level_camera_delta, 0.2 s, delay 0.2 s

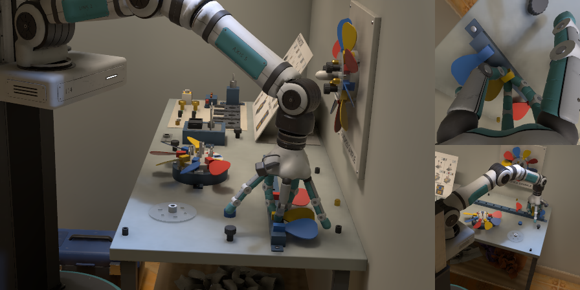R 146 575 1323, -11 99 0, 4 0 100, 12, tips 0 -14 146, 102 -33 138, 8 12 146, -8 12 146, -99 -32 141. Camera 614, 1 31 95, 100 -3 0

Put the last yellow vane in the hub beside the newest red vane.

R501453500500500500488t500512493i489503506m496491495r504491495l499499499
